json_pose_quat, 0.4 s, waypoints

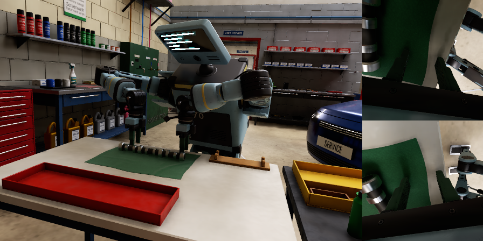R 366 -246 22, 0 0 -100, -99 -13 0, 48. L 335 -7 23, -1 0 -100, -99 -13 1, 48. Base. Camera 1301 417 354, -89 -41 -19, -43 90 6
{"right": {"position": [0.366, -0.246, 0.022], "rotation": [0.000, 0.752, -0.660, -0.003], "gripper": 0.048}, "left": {"position": [0.335, -0.007, 0.023], "rotation": [0.006, 0.752, -0.659, -0.004], "gripper": 0.048}, "base": [0.000, 0.000, 0.000]}

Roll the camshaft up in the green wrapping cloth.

{"right": {"position": [0.365, -0.247, 0.006], "rotation": [0.000, 0.752, -0.660, -0.004]}, "left": {"position": [0.335, -0.007, 0.008], "rotation": [0.007, 0.752, -0.659, -0.003]}}
